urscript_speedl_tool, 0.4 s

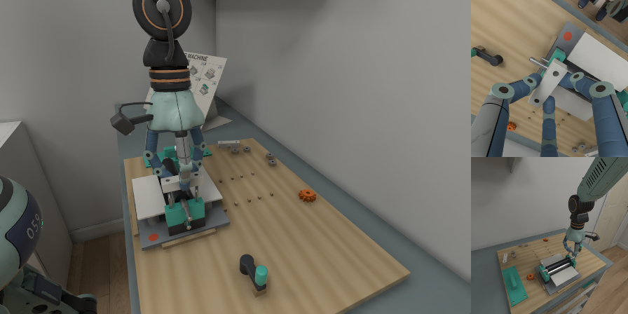R -89 244 365, 4 99 -10, -41 11 91, 28, tips 0 -21 150, 19 11 147, -20 11 147. Base. Camera 1237, 1 49 87, 100 -3 0

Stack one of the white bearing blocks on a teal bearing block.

speedl(in_tool([0.000, 0.002, 0.015, -0.01, 0.01, -0.02]), a=5)
rq_move(231)
set_thumb([0.000, 0.000, 0.000])
set_index([0.000, 0.000, 0.000])
set_middle([0.000, 0.000, 0.000])
set_base([0.000, 0.000, 0.000])
